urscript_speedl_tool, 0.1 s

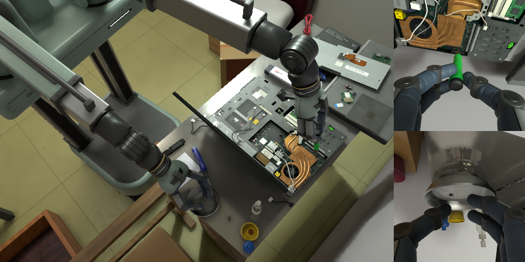R -60 792 220, 61 71 -36, 50 1 87, 20, tips 0 -19 146, 12 18 147, -12 18 147. L 247 693 360, 32 90 -29, 64 2 77, 6, tips 0 11 145, 12 -11 146, -12 -14 146. Camera 828, -8 87 48, 100 10 0

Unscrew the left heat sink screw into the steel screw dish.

speedl(in_tool([0.000, 0.000, 0.000, 0.00, 0.00, 0.00]), a=5) # right
rq_move(215) # right
set_thumb([0.000, 0.000, 0.000]) # right
set_index([0.000, 0.000, 0.000]) # right
set_middle([0.000, 0.000, 0.000]) # right
speedl(in_tool([0.007, -0.011, 0.000, -0.35, -0.13, -1.88]), a=5) # left
rq_move(255) # left
set_thumb([0.000, 0.000, 0.000]) # left
set_index([0.000, 0.000, 0.000]) # left
set_middle([0.000, 0.000, 0.000]) # left
